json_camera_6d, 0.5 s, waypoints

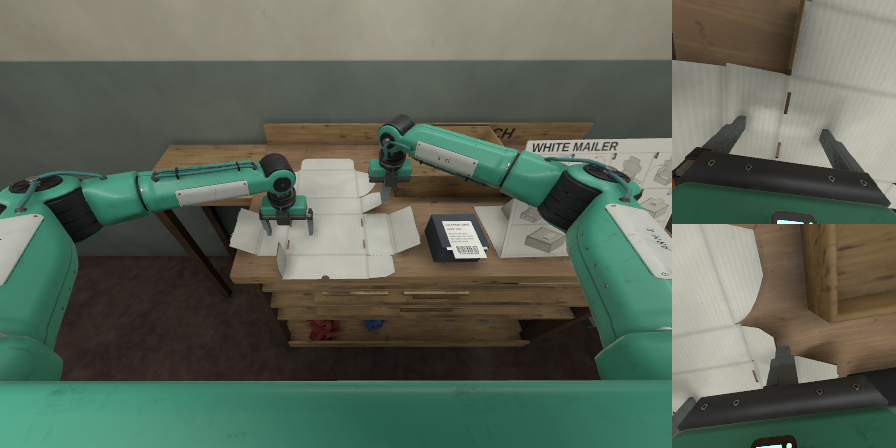R 147 -85 768, 1 63 77, 100 -1 0, 0. L -133 19 731, 0 64 77, 100 -1 0, 109. Base. Head 0 50. Camera 590, 0 -64 -77
{"right": {"position": [0.147, -0.085, 0.768], "rotation": [-0.008, -0.773, 0.635, 1.000, -0.012, -0.002], "gripper": 0.000}, "left": {"position": [-0.133, 0.019, 0.731], "rotation": [-0.009, -0.772, 0.635, 1.000, -0.008, 0.005], "gripper": 0.109}, "base": [0.000, 0.000, 0.000], "head": [-0.001, 0.879]}

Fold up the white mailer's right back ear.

{"right": {"position": [0.077, -0.091, 0.760], "rotation": [-0.001, -0.770, 0.638, 1.000, -0.001, 0.000], "gripper": 0.000}, "left": {"position": [-0.133, 0.027, 0.740], "rotation": [-0.002, -0.770, 0.638, 1.000, -0.002, 0.001], "gripper": 0.110}, "base": [0.000, 0.000, 0.001], "head": [-0.003, 0.879]}
